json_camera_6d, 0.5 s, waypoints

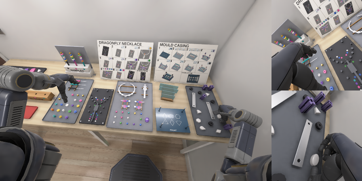R 551 169 694, 16 64 76, 33 -76 57, 25, tips 16 19 106, 16 74 107, 6 43 75, -10 40 66, -21 39 59. L -333 2 544, 0 61 79, -9 79 -61, 96, tips 15 12 123, 21 -106 124, 4 -106 125, -13 -107 122, -28 -104 102. Base. Camera 664, 0 -61 -80
{"right": {"position": [0.551, 0.169, 0.694], "rotation": [-0.931, -0.155, 0.330, 0.327, -0.756, 0.566], "gripper": 0.025, "thumb": [0.016, 0.019, 0.106], "index": [0.016, 0.074, 0.107], "middle": [0.006, 0.043, 0.075], "ring": [-0.010, 0.040, 0.066], "little": [-0.021, 0.039, 0.059]}, "left": {"position": [-0.333, 0.002, 0.544], "rotation": [0.996, 0.071, -0.055, -0.090, 0.790, -0.606], "gripper": 0.096, "thumb": [0.015, 0.012, 0.123], "index": [0.021, -0.106, 0.124], "middle": [0.004, -0.106, 0.125], "ring": [-0.013, -0.107, 0.122], "little": [-0.028, -0.104, 0.102]}, "base": [0.000, 0.000, 0.000]}

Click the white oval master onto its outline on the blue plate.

{"right": {"position": [0.551, 0.173, 0.699], "rotation": [-0.931, -0.154, 0.332, 0.327, -0.757, 0.566], "gripper": 0.020, "thumb": [0.017, 0.022, 0.106], "index": [0.017, 0.070, 0.107], "middle": [0.006, 0.044, 0.074], "ring": [-0.010, 0.041, 0.066], "little": [-0.022, 0.039, 0.059]}, "left": {"position": [-0.333, 0.002, 0.544], "rotation": [0.996, 0.071, -0.055, -0.090, 0.790, -0.607], "gripper": 0.096, "thumb": [0.015, 0.012, 0.123], "index": [0.021, -0.106, 0.124], "middle": [0.004, -0.106, 0.125], "ring": [-0.013, -0.107, 0.122], "little": [-0.028, -0.104, 0.102]}, "base": [0.000, 0.000, 0.000]}
